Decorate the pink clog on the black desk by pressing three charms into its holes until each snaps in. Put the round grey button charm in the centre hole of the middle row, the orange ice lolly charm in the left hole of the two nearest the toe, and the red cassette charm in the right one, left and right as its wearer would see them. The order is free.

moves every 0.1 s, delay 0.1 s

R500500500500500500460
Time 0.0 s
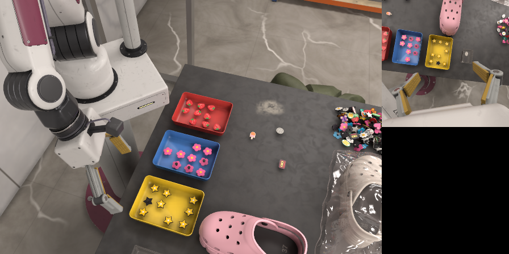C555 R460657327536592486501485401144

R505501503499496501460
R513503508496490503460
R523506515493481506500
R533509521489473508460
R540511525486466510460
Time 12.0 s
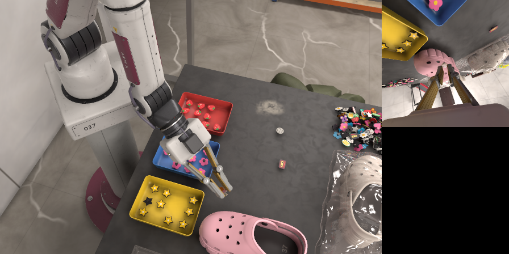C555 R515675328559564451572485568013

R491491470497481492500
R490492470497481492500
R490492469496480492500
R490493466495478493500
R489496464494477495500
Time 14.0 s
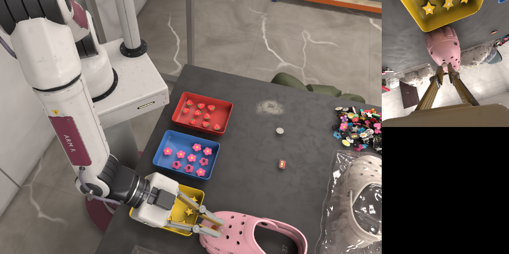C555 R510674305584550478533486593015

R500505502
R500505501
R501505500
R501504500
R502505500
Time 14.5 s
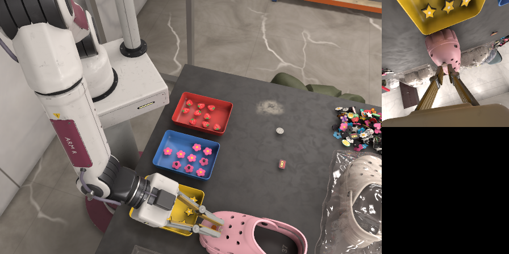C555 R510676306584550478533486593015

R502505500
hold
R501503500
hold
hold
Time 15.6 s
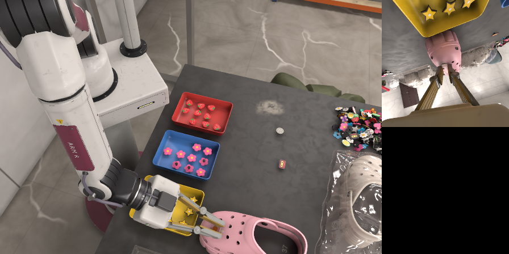C555 R510677306584549478533486593015

hold
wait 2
R501507501
R501504500
R500502500
R500500500501500502510
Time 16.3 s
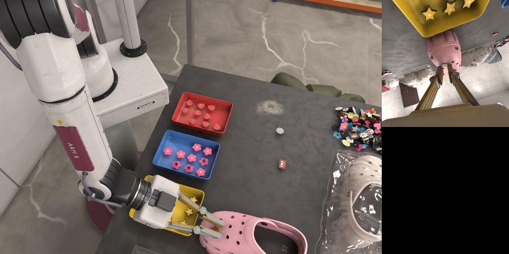C555 R510677306584549478533486593015

R500500500500500501508
R500500501500500501500
hold
hold
hold
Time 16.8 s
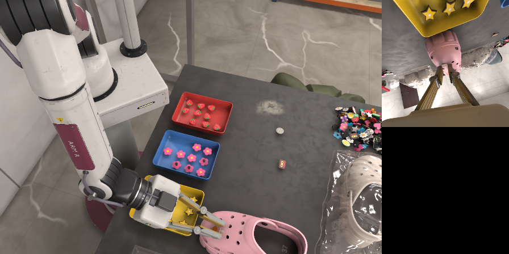C555 R510677306584550478533486593023

hold
hold
R501491502499500500500
R503482507498500500524
R512473517496500501500
R522470529496499502500
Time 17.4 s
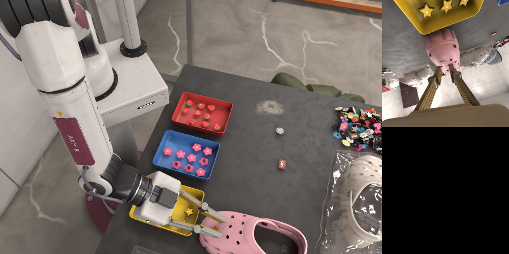C555 R511674307583550478533487593023

R533473539495499503500
R540479546496498504500
R545486549496498504500
R547492551496498505500
R548499552497498506500
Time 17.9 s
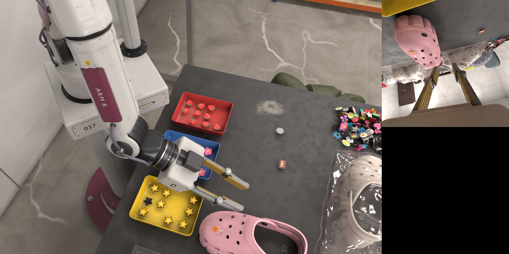C555 R525665322581553476532494595047

R548504552498498506500
R547511551499498506500
R547516549499498506500
R546524547500498507500
R544530546501499508500
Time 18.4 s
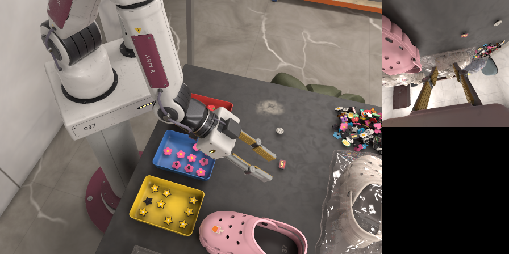C555 R544668342577559476530499595047

R541538542502500509500
R537543538502501509500
R530546530503501508500
R523545523503501507500
R515539514502501506500
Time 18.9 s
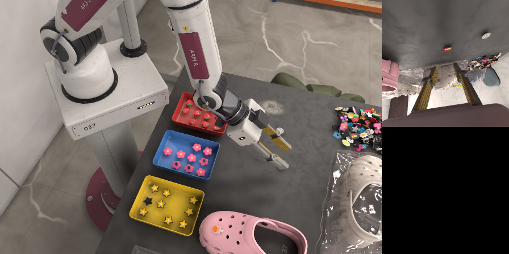C555 R559684356570568477531500595047

R509530509
R504520504501500503500
R501511502
R500506500
hold
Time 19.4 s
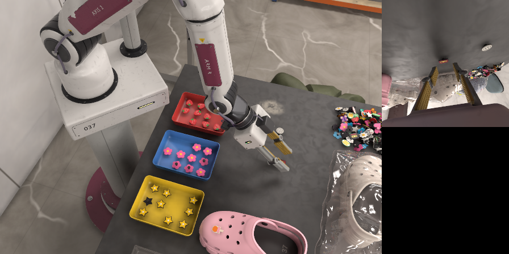C555 R562694359566572478531500595047

hold
R500500500
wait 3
R500503500
R500506499500500499500
R500508499
R500507499
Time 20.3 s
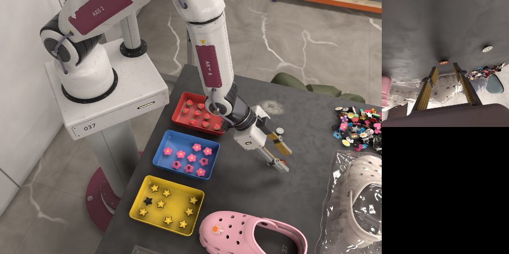C555 R562695359566572478531500595047

R500505500
hold
R500502500
hold
R500501500500500500460
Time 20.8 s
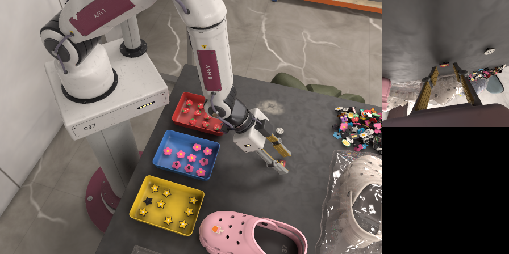C555 R562697359567571478531500595047

R500500500500500500460
R500500500500500500460
hold
R500500500500500500469
hold
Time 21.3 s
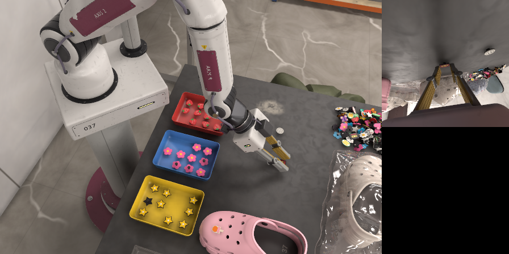C555 R562697359567571478531500595028

hold
hold
R496490497500502499500
R491481493500505498500
R482473485500510496500
R473472478501515495500
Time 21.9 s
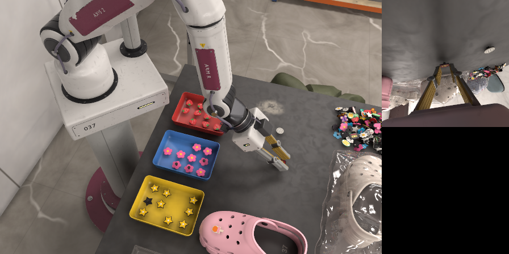C555 R561695358567571477533499594026

R467473472502520493500
R463475469502523492500
R462477468501524492500
R462479469501524492500
R463480468500525492500
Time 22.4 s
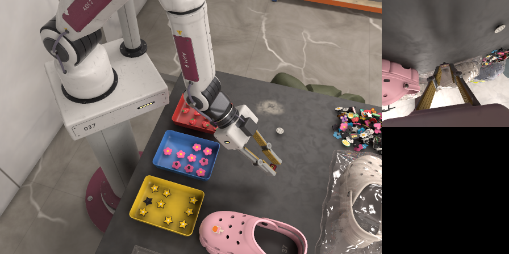C555 R549684349566565463555493584026

R463482468499525492500
R462483468498525493500
R462484468497525493500
R461484468496525493500
R461485467496525493500
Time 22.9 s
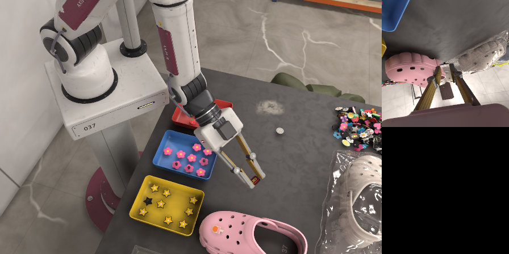C555 R534677336556559442578487562026

R461485466495525493500
R460487465494524494500
R462490466494523495500
R466494468495520496500
R475501473497515497500
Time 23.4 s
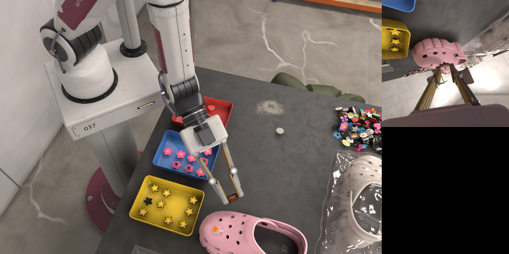C555 R519672323539550423592482535026

R484506479498510499500
R491509486
R497507492
hold
R501503499
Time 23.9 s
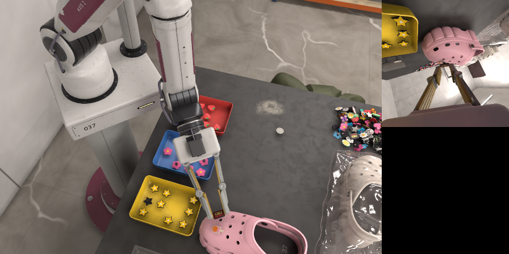C555 R512673315529547417596481522026

hold
hold
hold
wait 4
R500502500
R501503500500500499500
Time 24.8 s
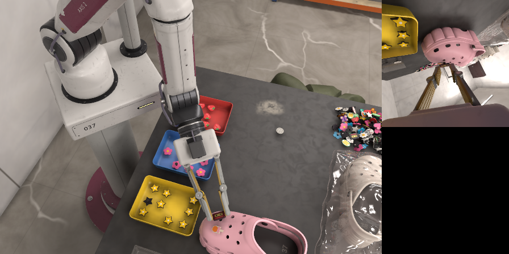C555 R512674315529547416596481522028

R501505500
R502505499
R502505499
R501505499
R501505499
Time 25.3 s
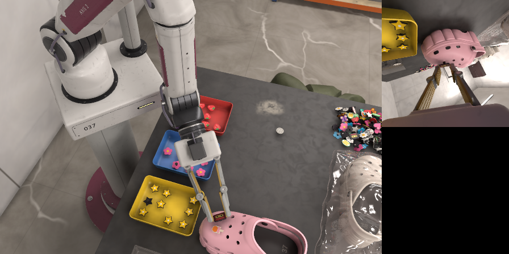C555 R512675315529547416595480522029

R501505499
R501504499
hold
hold
hold
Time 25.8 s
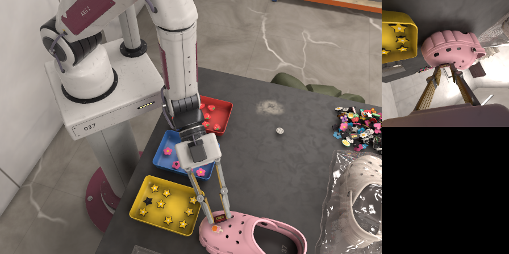C555 R513677314529547416595480522029

R501503500
R501506499
R501508499
R501510499
R501511499
R502512498
R502511498
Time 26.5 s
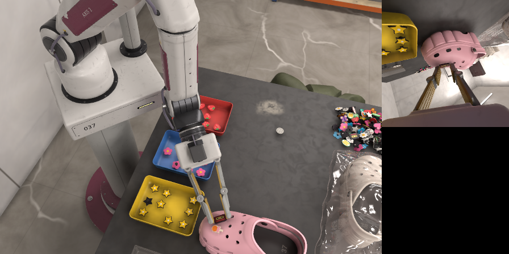C555 R513677315529545416595480522029

hold
hold
R501507498
R501504499
R500502499
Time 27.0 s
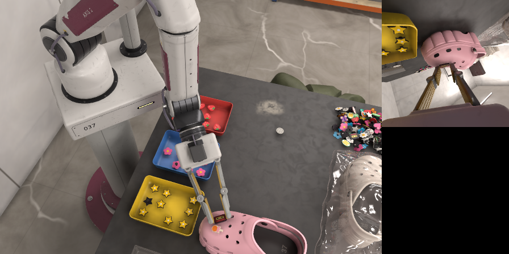C555 R513677315529545415595480522029

R500500499502500501510
R500500500501500500508
hold
hold
hold
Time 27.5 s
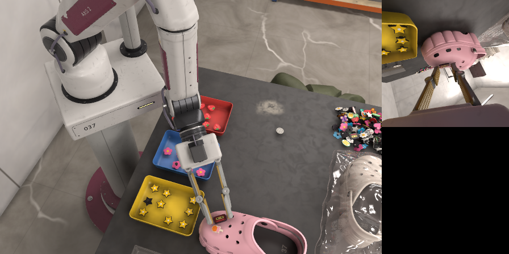C555 R513677314529546416595480522039

hold
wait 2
R502493507500498500500
R505487516501495500504
R513486530502490501500
R522489540504485503500
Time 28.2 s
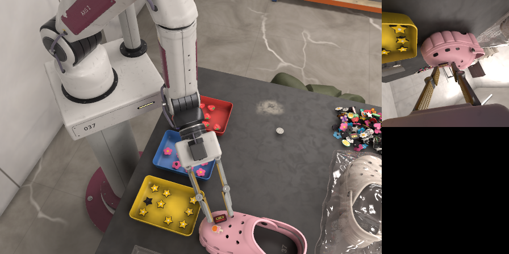C555 R513676316530547417595480524037

R530495548505480505500
R534500552506478506500
R536504553506476507500
R536507552506476507500
R536508551505476508500
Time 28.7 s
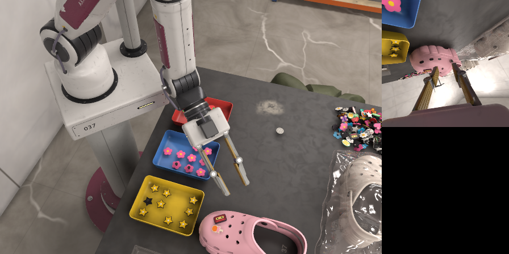C555 R524674334546554429588483545041

R536509550505476508500
R536510549504475508500
R536510548503475508500
R536511548502475508500
R536512548502475509500
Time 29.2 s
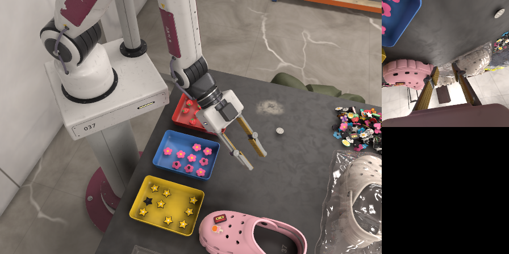C555 R539677353560563450571489570041

R536514549501475509500
R536515549500475508500
R537517550499475508500
R537519550498476507500
R535521547498478507500
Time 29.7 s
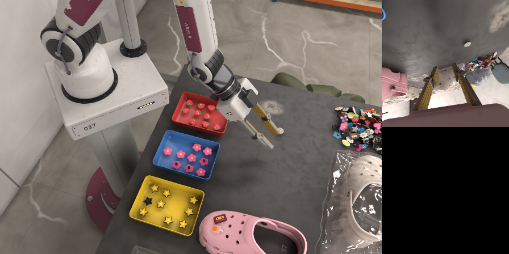C555 R553683372565571471545495589041

R531522542498481506500
R523523531499486505500
R515522521500491504500
R508516511
R504510505
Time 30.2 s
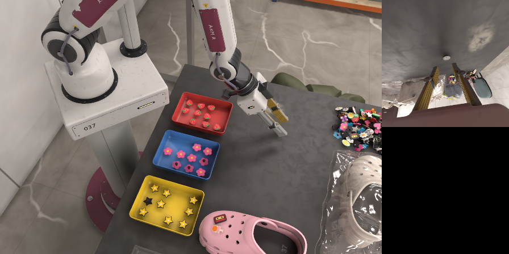C555 R565691387564575485523500597041

hold
hold
hold
hold
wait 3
R499504500
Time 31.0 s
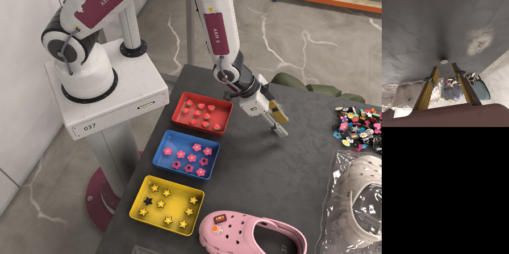C555 R566694388563576486521500598041

R499507500500499500500
R499509500
R499508500
hold
hold
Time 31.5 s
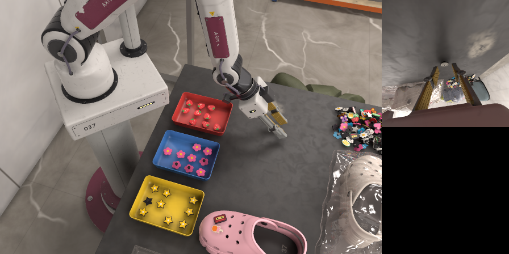C555 R565696388563576487521500598041

R500502500
hold
R500501500500500499460
hold
R500500500
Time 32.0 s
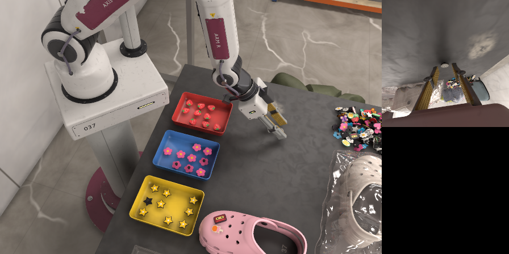C555 R565697388564576487521500598041

hold
hold
hold
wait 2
R497491495500501499500
R492482488500502498500
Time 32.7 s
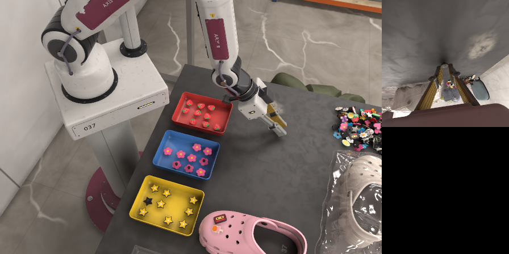C555 R565697388564576487521500598019

R483474475499503497500
R475471462499504495500
R468471451499506494500
R464472445499507493500
R462475441499507492500
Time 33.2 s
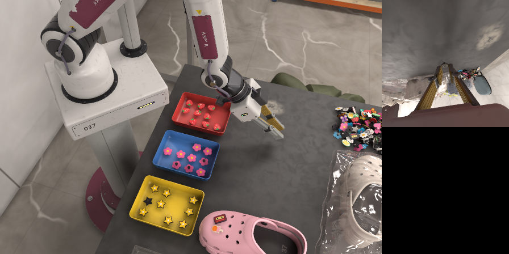C555 R559688378567572484524500597019

R461477440499508492500
R460478439500508491500
R460479439500509491500
R459480438500509490500
R460481438500509489500
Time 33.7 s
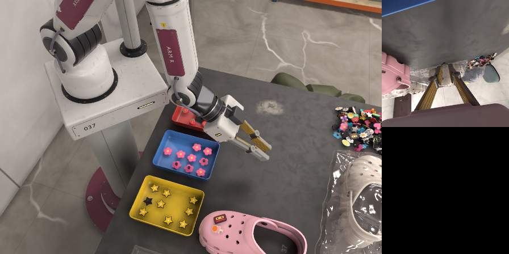C555 R543679355573564476534497594019

R460482437500509489500
R460483437500509489500
R460485437500510489500
R461487437499510489500
R464490441499509490500
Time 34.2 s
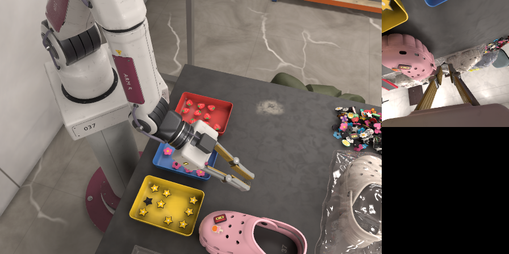C555 R527672330578554467544491589019

R469494447498507491500
R478500458499506494500
R487505469
R494507482
R498507490
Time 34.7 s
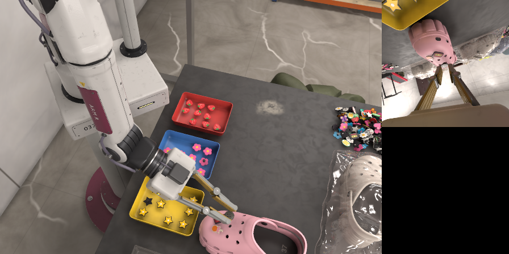C555 R516670311580545459551487585019

hold
R501503498
hold
hold
hold
